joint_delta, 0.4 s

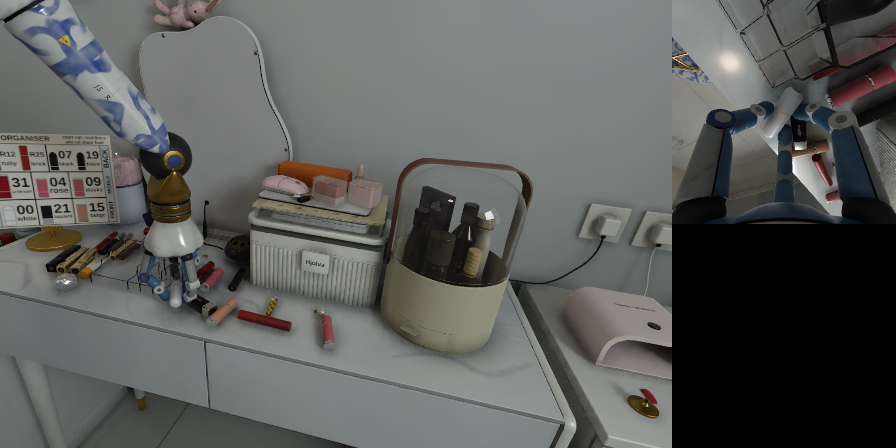R joints 5 43 3 102 -4 36 21, 531 -20 32, -1 0 -100, 93 -36 -1, 24, tips 0 -21 147, 15 11 145, -16 11 146. Torso joints 502. Base. Camera 370 -594 419, 63 67 -39, 75 -65 9

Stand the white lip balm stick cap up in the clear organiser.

R529470472469533559542485t500507498i498496499m503495498 B500500500
